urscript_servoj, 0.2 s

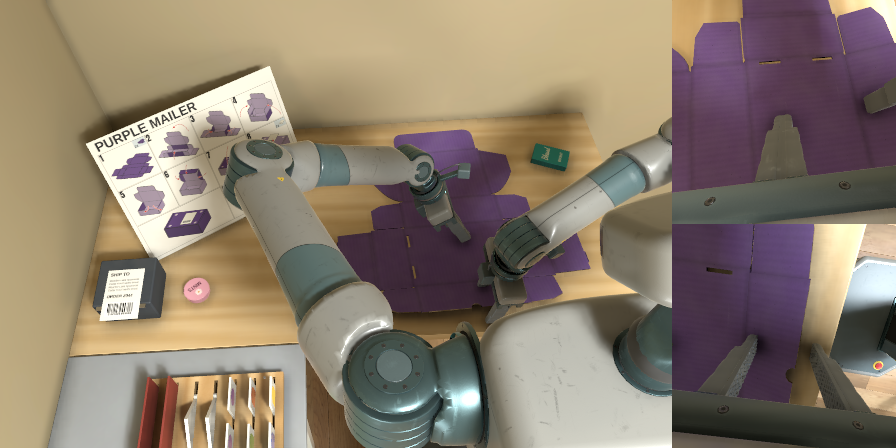R joints 76 17 -112 127 -120 80 26, 382 -27 18, 7 0 -100, -100 1 -7, 70. L joints 80 26 -112 95 103 -40 -31, 547 -9 19, -13 -51 -85, -99 0 15, 0. Torso joints 754. Base. Camera -111 297 1081, 56 -2 -83, -8 -100 -3
servoj([1.3338, 0.2982, -1.9481, 2.2192, -2.0988, 1.3989, 0.4596]) # right
rq_move(115) # right
servoj([1.3999, 0.4564, -1.9537, 1.6522, 1.8045, -0.6990, -0.5359]) # left
rq_move(255) # left
set_torso([0.754])
set_base([0.000, 0.000, 0.0000])

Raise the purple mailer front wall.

servoj([1.3460, 0.3061, -1.9426, 2.1911, -2.0799, 1.3812, 0.4145]) # right
servoj([1.3882, 0.4460, -1.9607, 1.6412, 1.8047, -0.7044, -0.5351]) # left
set_torso([0.753])
